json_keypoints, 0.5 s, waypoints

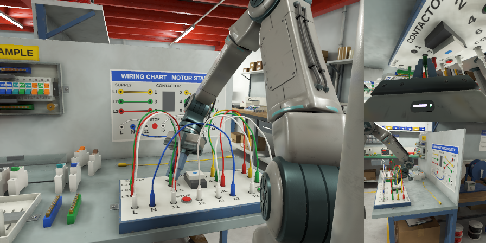R 422 43 57, -30 51 -81, -87 -50 0, 11. Base. Camera -118 289 292, 88 -45 -14, -45 -89 2
{"arm": {"points": [457.4, -18.0, 154.2, 435.2, 50.7, 57.1, 408.6, 35.4, 57.1]}, "base": [0.0, 0.0, 0.000]}

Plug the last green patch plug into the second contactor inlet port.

{"arm": {"points": [456.9, -17.7, 143.0, 430.5, 48.0, 45.6, 413.1, 38.0, 45.6]}}
